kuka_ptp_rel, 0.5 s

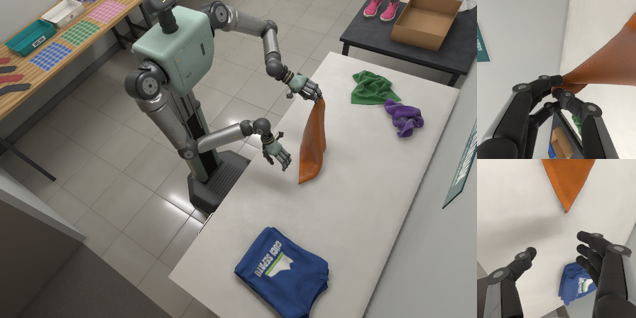R joints 21 8 -50 94 33 -91 15, 555 -43 967, 38 -9 -92, 93 4 38, 66, tips 0 -43 145, 23 41 146, 0 41 147, -23 40 146. L joints 24 50 -46 129 9 -76 57, 602 232 1185, 86 12 -50, -50 -3 -87, 1, tips 0 4 143, 23 1 143, 0 -15 149, -23 8 141. Torso joints 934. Base. Camera 977 -690 2266, -39 37 -84, 82 56 -14

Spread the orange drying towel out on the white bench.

R: PTP_REL {A1 0.33, A2 -6.23, A3 3.44, A4 -9.07, A5 -2.38, A6 -0.55, A7 -1.61}
R: GRIP(65.2)
L: PTP_REL {A1 -3.62, A2 0.69, A3 2.93, A4 -0.97, A5 -0.35, A6 1.41, A7 0.10}
L: GRIP(0.0)
